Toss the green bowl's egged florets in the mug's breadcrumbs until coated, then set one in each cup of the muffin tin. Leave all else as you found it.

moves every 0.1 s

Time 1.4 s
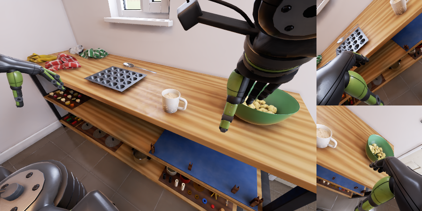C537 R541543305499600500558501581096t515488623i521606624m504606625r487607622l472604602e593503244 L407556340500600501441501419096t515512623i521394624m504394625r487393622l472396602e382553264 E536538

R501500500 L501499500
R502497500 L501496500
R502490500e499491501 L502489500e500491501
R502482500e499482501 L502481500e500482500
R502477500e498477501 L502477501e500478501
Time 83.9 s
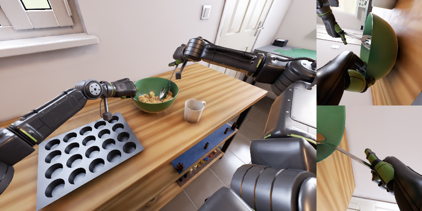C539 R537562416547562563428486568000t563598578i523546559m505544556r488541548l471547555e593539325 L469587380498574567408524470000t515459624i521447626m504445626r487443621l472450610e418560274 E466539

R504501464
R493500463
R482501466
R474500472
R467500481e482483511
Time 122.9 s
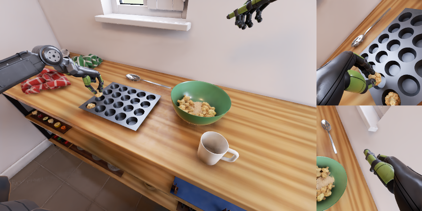C542 R573524366500600500475500597000t564596580i523581605m505584611r487578605l468569591e592514279 L428589379501600500441501419007t516462625i524441625m507441625r490457556l478458551e384547291 E515542

L498504499500499501500
L500500499
hold
hold
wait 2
L502498499
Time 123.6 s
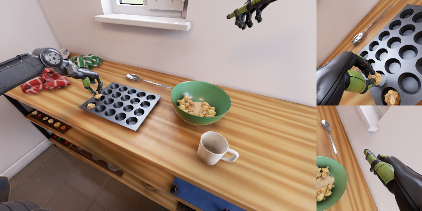C542 R573525366500600500475500597000t564596580i523581605m505584611r487578605l468569591e592514279 L427590379500600500442500419007t516462625i524441625m507441625r490457556l478458551e384547291 E515542

hold
hold
hold
L503505498500501500500
L505512498
L504514498
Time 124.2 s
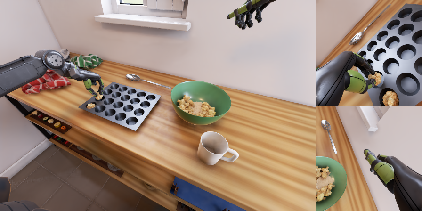C542 R573524366500600500475500597000t564596580i523581605m505584611r487578605l468569591e592514279 L429593379500600500441500419007t516462625i524441625m507441625r490457556l478458551e384548291 E515542

L502511498t501492497i499504499m499504499
L501507498t500497499i500501499m500501499
Lt500501500i500499500m500499500
L501501498t501504500i500497500m501497499
L501499498t501506500i500495500m500496499
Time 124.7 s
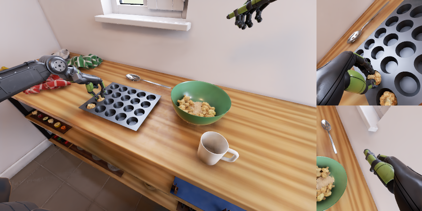C542 R573525366500600500475500597000t564596580i523581605m505584611r487578605l468569591e592514279 L429597379500600500441500419010t515464624i524439625m507438625r490457556l478458551e384549291 E515542

L501496499t501510500i500492500m500493500r500502503l501502503
L500493499t500507500i500494500m500495500r500504505l500501504
L502490499i500499500m500498500r500501505l500501504
L505488498500501500500m500501500r500501503l500501502
L514485497499503500500r500500502l501502504
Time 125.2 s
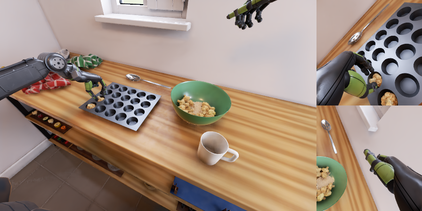C542 R573525366500600500475500597000t564596580i523581605m505584611r487578605l468569591e592514279 L429594378500600500441500419024t516472624i524433625m507433625r490459561l478459555e384548291 E515542

L525482496499505500500r500500502e508491511
L537482495498507500500r500500502e512487515
L545484493497509501500r500500502l500500502
L549486492497510501500r500500502
L551487493497510500500r500500502
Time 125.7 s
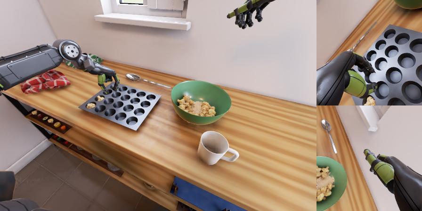C542 R573524366500600500475500597000t564596580i523581605m505584611r487578605l468569591e592513279 L450585375499600495430496429023t516472624i524434625m507434625r490460564l478461559e391542299 E515542

L550488492496509500500r500500502
L550486492497510500500e526488523
L550487492497510500500e529485522
L551487493497510501500
L550487493497510501500
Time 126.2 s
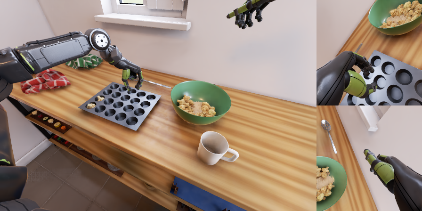C542 R573524366500600500475500597000t564596580i523581605m505584611r487578605l468569591e592513279 L478578371496599489417491444023t516472624i524434625m507434625r490460566l478461559e406535312 E515542

L550487492497510500500
L551487492497509500500
L550488492497509500500e542491517
L550490493497510500500e544492515
L550492493497510500500e547496514
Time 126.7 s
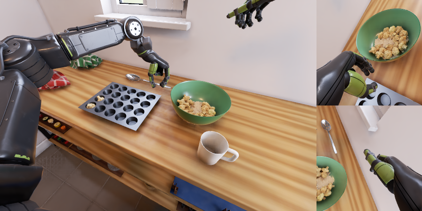C542 R573524366500600500475500597000t564596580i523581605m505584611r487578605l468569591e592513279 L505572367493598484409487462023t516472624i524434625m507434625r490460566l478461559e427531321 E515542

L548498493497509501500
L546505492497509501500
L543514493497509500500
L540520493497509500500
L532524493498508500500
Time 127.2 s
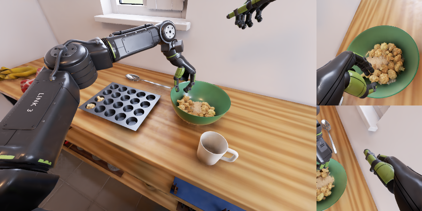C542 R573524366500600500475500597000t564596580i523581605m505584611r487578605l468569591e592513279 L530578363488597479404484480023t516472624i524434625m507434625r490460566l478461559e452536326 E515542

L523524494499506500500e526513501
L513519495
L505511496500501499500
L500505498500501499500
hold
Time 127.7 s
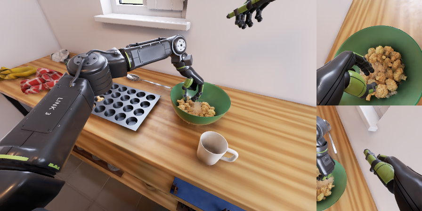C542 R573524366500600500475500597000t564596580i523581605m505584611r487578605l468569591e592513279 L537587361487597478402484486023t516472624i524434625m507434625r490460566l478461559e459540327 E515542

hold
hold
hold
L499499499
L498499499
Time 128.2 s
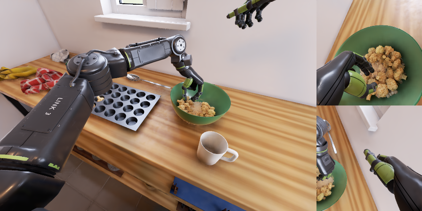C542 R573524366500600500475500597000t564596580i523581605m505584611r487578605l468569591e592513279 L537587361487597478402484486023t516472624i524434625m507434625r490460566l478461559e459540327 E515542

hold
hold
L499499499
hold
hold
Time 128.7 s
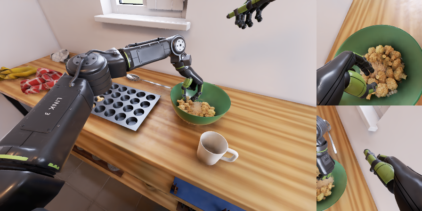C542 R573524366500600500475500597000t564596580i523581605m505584611r487578605l468569591e592513279 L537587362487597478402484486023t516472624i524434625m507434625r490460566l478461559e458540327 E515542

hold
hold
L501508495
L503517491500500501500
L501520491
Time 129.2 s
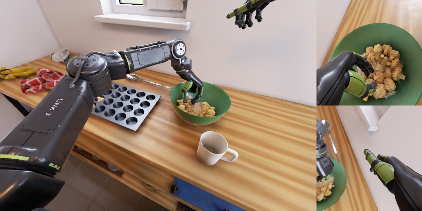C542 R573524366500600500475500597000t564596580i523581605m505584611r487578605l468569591e592513279 L537591360487597478402483486023t516472624i524434625m507434625r490460566l478461559e458542327 E515542

L498517494t499495500i500503500m500505500
L497512496
L498507497i500503500
L498506498t499498500i500503500m500505500
Lt499500501i500503500m500505500
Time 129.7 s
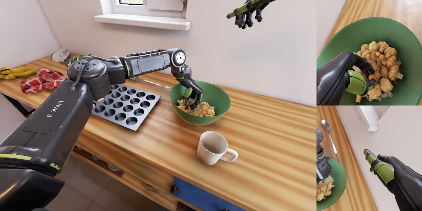C542 R573524366500600500475500597000t564596580i523581605m505584611r487578605l468569591e591513279 L537596358486597478402483486010t516463623i524438625m507439625r490460566l478461559e456545328 E515542

Lt499503501i500503500m499500500
Lt499506501i500504500
hold
Lt499504501i500500501
Lt499498500i499500500m500503499
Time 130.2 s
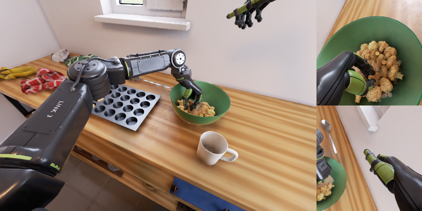C542 R573524366500600500475500597000t564596580i523581605m505584611r487578605l468569591e591513279 L537597358486597478402483486008t516464623i524442625m506439625r490460566l478461559e456545328 E515542

Lt500494499i499502499m500505499r500500497l501499498
L498497500t500492498i499504498m500506498
L498494500r500500497l501499497
L499490499t499495498r500500497e502492499
L499486499t499496499m500504499r500500497l500500498
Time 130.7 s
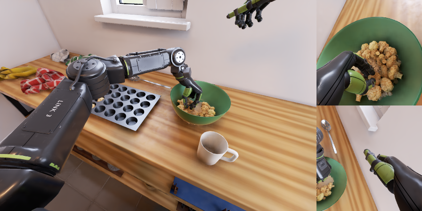C542 R573524366500600500475500597000t564596580i523581605m505584611r487578605l468569591e592513279 L537595358486597478402483486005t516462623i523442625m506441625r490460562l479460556e456543327 E515542

L496477500500498500500i500502500m500503499l500500498
L492468501501497500500r500500497l500500498
L486461503502495499500l500499498
L480457505502493499500t500494498i500502499m500504498r500499497l500499498
L474459507503492500500e479478494
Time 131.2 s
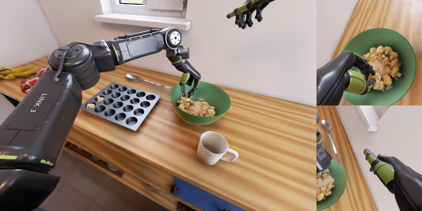C542 R573524366500600500475500597000t564596580i523581605m505584611r487578605l468569591e591513279 L531578360489597479404484478006t516462624i524443625m506441625r490459559l478459553e450534326 E515542

L470466509503492500500e476480493
L464477510503492499500r500499499l500499499e471488494
L458487512503492499500e466495494
L454495513503492500500e464500493
L452500514503492500500e464503492
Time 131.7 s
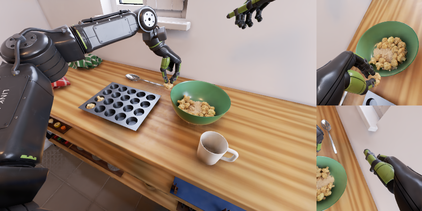C542 R573524366500600500475500597000t564596580i523581605m505584611r487578605l468569591e592513279 L513567366492598483408487464005t516462623i524443625m506441625r490458557l478458552e432528322 E515542

L451504514503491500500e465506491
L452507514503491500500e467507490
L453509514503492500500e469508489
L453511514503492500500e470511488
L453512513503492499500e472511488
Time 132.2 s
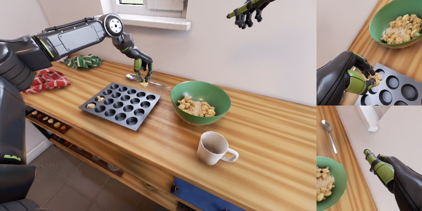C542 R573524366500600500475500597000t564596580i523581605m505584611r487578605l468569591e592513279 L484572376496599489416490447005t516462623i524443625m506441625r490458557l478458552e414532316 E515542

L453512513503492500500e475509487
L452511514503491500500e477510487
L453511514503491500500e479511487
L453511514504492500500e481509487
L453512514504492500500
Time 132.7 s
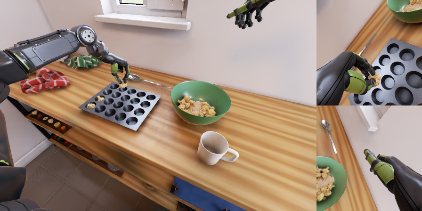C542 R573524366500600500475500597000t564596580i523581605m505584611r487578605l468569591e592513279 L460578383498600494425494435005t516462623i524443625m506441625r490458557l478458552e401538308 E515542

L454512513503492500500
L455512513503492500500
L462513511503493500500
L471514508502494500500
L483511504502496500500
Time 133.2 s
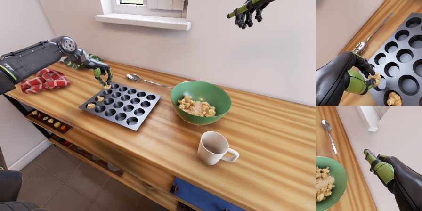C542 R573524366500600500475500597000t564596580i523581605m505584611r487578605l468569591e592513279 L435587392500600499436499424005t516462623i524443625m506441625r490458557l478458552e395544304 E515542

L492507501t501494499r499499499
L498503499
hold
hold
L501498499
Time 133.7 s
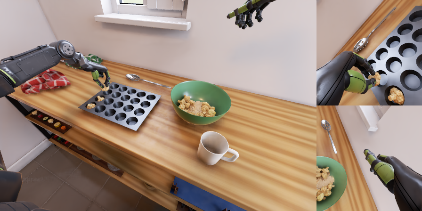C542 R573524366500600500475500597000t564596580i523581605m505584611r487578605l468569591e592513279 L433589392500600500437500423005t517462624i524442625m506441625r490457556l478458552e394545303 E515542

hold
hold
L502498499
L503498499
hold
Lt500493498
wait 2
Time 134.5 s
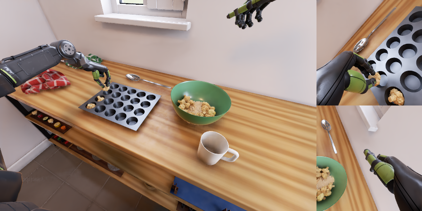C542 R573524366500600500475500597000t564596580i523581605m505584611r487578605l468569591e592513279 L434589392500600500437500423005t517462624i524442625m506441625r490457556l478458552e394545304 E515542

L502506497
L503514496500500499500
L502516497e500501501
L501512498500501500500t500495498m500504499e501502502
L501506498t500498500i500501500m500501500e501502502
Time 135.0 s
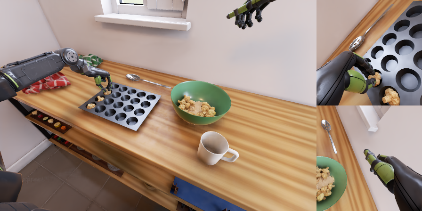C542 R573524366500600500475500597000t564596580i523581605m505584611r487578605l468569591e592513279 L434596392500600500436500423005t517461624i524442625m506441625r490457556l478458552e393546303 E515542

Lt500501500i500499500m500499500
L501498499t500503500i500497500m500497500
L501498499t500505500i500494500m500495500
L501496499t499510500i500492501m500492500r500501502l501502503
L501493499t499508500i500495501m500496500r500502506l500501502
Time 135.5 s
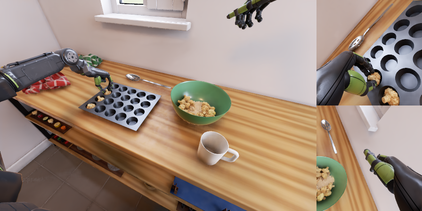C542 R573524366500600500475500597000t564596580i523581605m505584611r487578605l468569591e592513279 L434596392500600500436500423016t516467624i524437625m506436626r490458557l478458552e393546303 E515542

L502490498r500501504l501502505
L506488497500499500500l500500503
L515485493500498499500r500500502l500500503
L526482489500498498500l500500502
L537483485500497497500r500500502
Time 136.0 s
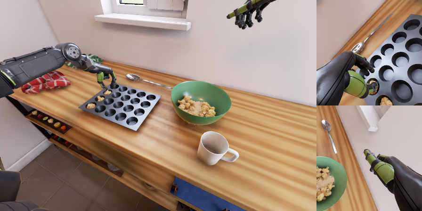C542 R573524366500600500475500597000t564596580i523581605m505584611r487578605l468569591e592513279 L443589388502600500438501421023t516472624i524435626m506434625r490459562l478460557e393544303 E515542

L545486482500496497500r500500502
L549488480500496497500r500500502l501500501e505490503
L550488479501495497500r500500502e507489505
L550488479500495497500e510488507
L550487480500496496500r500501501l500501501
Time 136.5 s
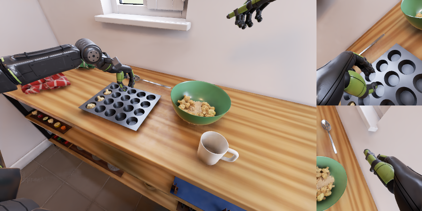C542 R573524366500600500475500597000t564596580i523581605m505584611r487578605l468569591e592513279 L470582378508600501445505416023t516472624i524435626m506434625r490459565l479460559e396538305 E515542

L549488480500495496500r500501501
L550488480500495496500
L550489480500495496500e523485514
L550488480500495497500e526483514
L550488479500496497500e529486515
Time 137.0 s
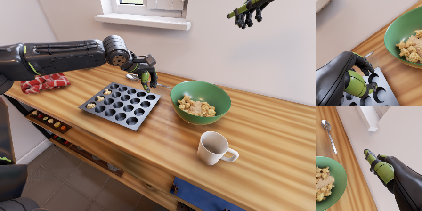C542 R573524366500600500475500597000t564596580i523581605m505584611r487578605l468569591e592513279 L497576367514599502454509412023t516472624i524435626m506434625r490460566l478461559e407531312 E515542

L549490480500496496500e531487514
L548494480500495496500e532487513
L547498480501495497500e536489513
L546504481501496497500e538494513
L546509481500496497500e540498513
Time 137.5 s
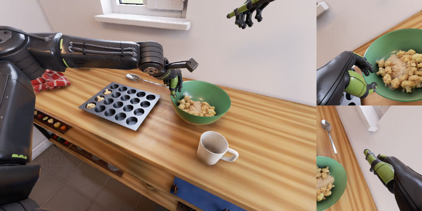C542 R573524366500600500475500597000t564596580i523581605m505584611r487578605l468569591e591513279 L523576357520598504462512408023t516472624i524435626m506434625r490460566l478461559e426525319 E515542

L546512481500495497500e543501512
L545515481500495496500e544503510
L539517484500496497500
L531517488501497498500
L520513492
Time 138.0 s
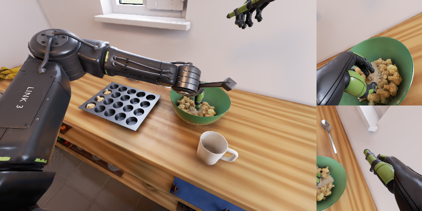C542 R573524366500600500475500597000t564596580i523581605m505584611r487578605l468569591e591513279 L545585349524597506469514406023t516472624i524435626m506434625r490460566l478461559e448527324 E515542

L510509496500499499500
L503505498
hold
hold
hold
